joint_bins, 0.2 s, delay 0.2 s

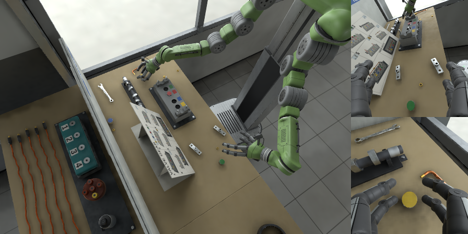R joints 11 18 15 57 8 -53 113, 719 -341 37, 67 -21 -71, -30 -96 0, 46, tips 18 -31 147, 18 31 147, -18 31 147, -18 -31 147. L joints 53 -16 88 19 115 -146 21, 441 347 193, 39 -76 -51, -91 -23 -35, 126, tips 18 74 147, 18 -74 147, -18 -74 147, -18 74 147. Torso joints 751. Base. Camera 866 548 1119, -20 -41 -89, -92 38 3

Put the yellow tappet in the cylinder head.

128 128 128 128 128 128 128 56 128 130 126 128 123 126 128 123 126 128 133 126 128 128 128 128 128 128 128 255 128 128 128 128 128 128 128 128 128 128 128 128 128 128 128 128
